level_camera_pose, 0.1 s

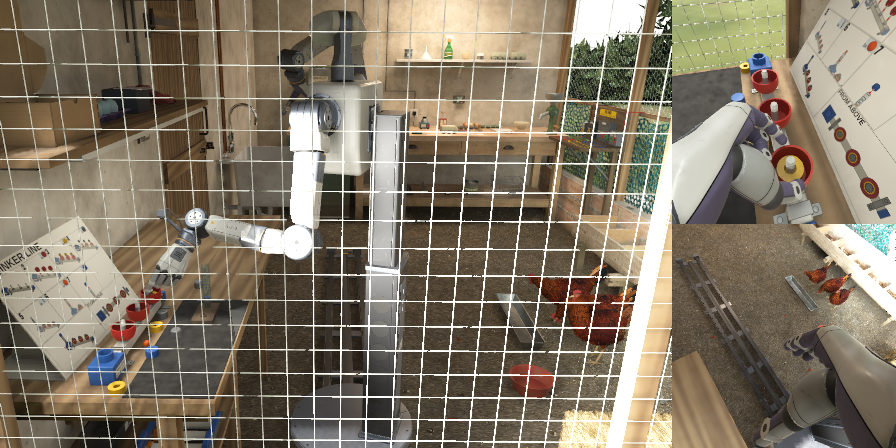R -141 221 2012, -34 92 19, 82 18 55, 96, tips 15 -12 123, 21 106 124, 4 106 125, -13 107 122, -28 104 102. L -515 630 1369, -57 82 -3, -5 0 100, 30, tips 15 -15 124, 15 -77 125, 7 -43 67, -10 -40 58, -22 -40 53. Base. Camera 1571, 0 31 95, 100 -1 0
R465555753466592519582518555096t500500500i500500500m500500500r500500500l500500500 L371658592443582497495500600030t500500500i500500500m500500500r500500500l500500500 B500500500

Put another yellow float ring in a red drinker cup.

L372657592443582497495500600030t500499500i500499500m500500505r500499503l501501504
